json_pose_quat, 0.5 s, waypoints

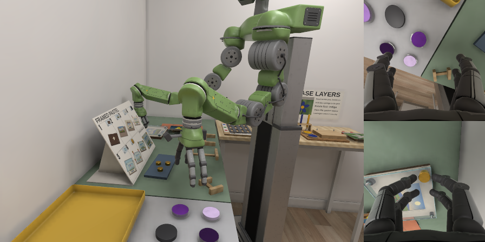R 591 -372 49, -4 -7 -100, 90 -43 -1, 29, tips 18 -22 146, 18 23 147, -18 19 145, -18 -19 145. L 411 393 139, 0 0 -100, 17 -98 0, 126, tips 18 74 147, 18 -74 147, -18 -74 147, -18 74 147. Base. Camera 549 1036 478, -16 -95 -26, -99 15 4
{"right": {"position": [0.591, -0.372, 0.049], "rotation": [0.018, 0.845, 0.533, -0.034], "gripper": 0.029, "thumb": [0.018, -0.022, 0.146], "index": [0.018, 0.023, 0.147], "middle": [-0.018, 0.019, 0.145], "ring": [-0.018, -0.019, 0.145]}, "left": {"position": [0.411, 0.393, 0.139], "rotation": [0.001, -0.996, -0.087, -0.001], "gripper": 0.126, "thumb": [0.018, 0.074, 0.147], "index": [0.018, -0.074, 0.147], "middle": [-0.018, -0.074, 0.147], "ring": [-0.018, 0.074, 0.147]}, "base": [0.000, 0.000, 0.000]}

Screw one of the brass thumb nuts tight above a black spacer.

{"right": {"position": [0.609, -0.371, 0.050], "rotation": [0.031, 0.461, 0.887, -0.017], "thumb": [0.018, -0.023, 0.146], "middle": [-0.018, 0.022, 0.147], "ring": [-0.018, -0.022, 0.146]}}
